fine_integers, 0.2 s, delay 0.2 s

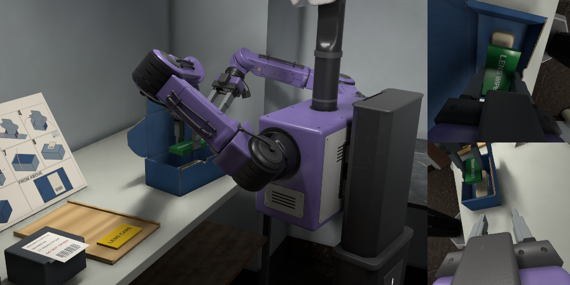R 542 -171 1007, -4 76 -64, 100 3 -2, 50. L 462 45 960, 1 -1 -100, -100 -3 0, 54. Base. Camera -559 1136 1475, 61 -72 -33, -76 -65 1
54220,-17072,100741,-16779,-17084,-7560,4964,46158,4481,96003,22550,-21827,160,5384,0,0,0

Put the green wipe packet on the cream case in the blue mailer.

54203,-17147,100734,-16775,-17078,-7562,4965,46227,4383,91538,22541,-21850,150,4445,10,-1,4
